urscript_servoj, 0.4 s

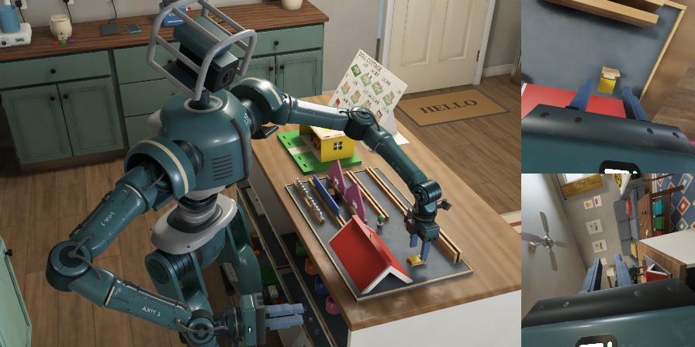R joints 39 84 -68 109 43 29 -61, 489 -287 275, 74 68 -1, -1 0 -100, 24. L joints 74 39 -96 62 -94 70 74, 558 313 60, 0 0 -100, 77 -64 0, 52. Torso joints 471. Base. Camera 943 -1068 1213, -48 69 -54, 83 56 -2
servoj([0.6845, 1.4613, -1.1927, 1.9027, 0.7431, 0.5009, -1.0626]) # right
rq_move(200) # right
servoj([1.2846, 0.6816, -1.6695, 1.0769, -1.6419, 1.2185, 1.2920]) # left
rq_move(135) # left
set_torso([0.471])
set_base([0.000, 0.000, 0.0000])

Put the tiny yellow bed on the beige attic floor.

servoj([1.2234, 0.6328, -1.6713, 0.9864, -1.6454, 1.1608, 1.2653]) # left
